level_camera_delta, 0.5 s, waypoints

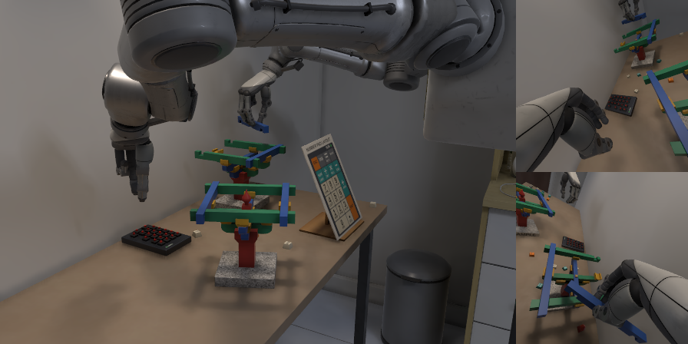R -8 279 1435, 0 100 1, -90 1 -43, 9, tips 16 36 134, 25 62 136, 7 62 136, -12 47 60. L -225 309 900, 0 100 0, 34 0 -94, 25, tips 15 -30 134, 25 -71 135, 7 -71 135, -11 -43 71. Base. Camera 1288, 0 29 96, 100 0 0

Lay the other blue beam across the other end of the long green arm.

R453497468501544501491t502515495i499492497m499493496r500500500 L500500500500500500501t500500500m500500500r500500499 B500500500
